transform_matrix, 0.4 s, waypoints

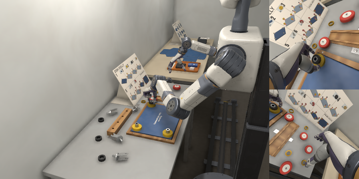R 428 -425 186, -24 0 -97, 97 2 -24, 96, tips 15 -12 123, 21 106 124, 4 106 125, -13 107 122, -28 104 102. L 539 -128 58, 1 0 -100, -81 59 0, 32, tips 15 -14 124, 15 -79 125, 6 -43 69, -10 -42 60, -22 -41 54. Base. Camera 78 1219 847, 36 -82 -44, -92 -38 -4
right matrix: -0.017 0.970 -0.244 0.428 1.000 0.017 -0.003 -0.425 0.001 -0.244 -0.970 0.186; gripper: 0.096; thumb: 0.015 -0.012 0.123; index: 0.021 0.106 0.124; middle: 0.004 0.106 0.125; ring: -0.013 0.107 0.122; little: -0.028 0.104 0.102
left matrix: -0.593 -0.805 0.007 0.539 -0.806 0.593 0.003 -0.128 -0.006 -0.004 -1.000 0.058; gripper: 0.032; thumb: 0.015 -0.014 0.124; index: 0.015 -0.079 0.125; middle: 0.006 -0.043 0.069; ring: -0.010 -0.042 0.060; little: -0.022 -0.041 0.054
base: 0.000 0.000 0.000

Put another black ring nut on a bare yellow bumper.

left matrix: -0.578 -0.816 0.007 0.541 -0.816 0.578 0.003 -0.122 -0.007 -0.004 -1.000 0.069; gripper: 0.031; thumb: 0.015 -0.015 0.124; middle: 0.006 -0.043 0.074; ring: -0.010 -0.041 0.064; little: -0.021 -0.040 0.058
